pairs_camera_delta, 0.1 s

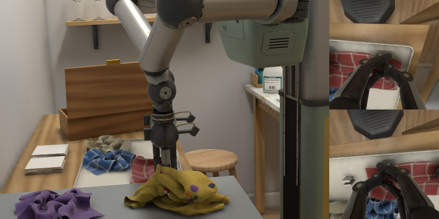R -1 143 1584, 3 98 19, 5 19 -98, 0, tips 0 -4 143, 23 -8 143, 0 12 149, -23 -8 143. L 4 176 1432, 5 97 23, 5 23 -97, 0, tips 0 -2 142, 23 8 143, 0 -18 147, -23 2 143. Base. Camera 511, -5 -98 -22

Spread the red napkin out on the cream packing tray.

R: position x=+0 y=+0 z=+0 thumb thumb_x=+0 thumb_y=+2 thumb_z=-3 index index_x=+0 index_y=+8 index_z=+2 middle middle_x=+0 middle_y=-8 middle_z=-4 ring ring_x=+0 ring_y=+9 ring_z=+2 | L: position x=+0 y=+0 z=+0 thumb thumb_x=+0 thumb_y=+1 thumb_z=-1 index index_x=+0 index_y=-9 index_z=+2 middle middle_x=+0 middle_y=+6 middle_z=-2 ring ring_x=+0 ring_y=-7 ring_z=+2 | base forward=+0 left=+0 turn_left=+0.0
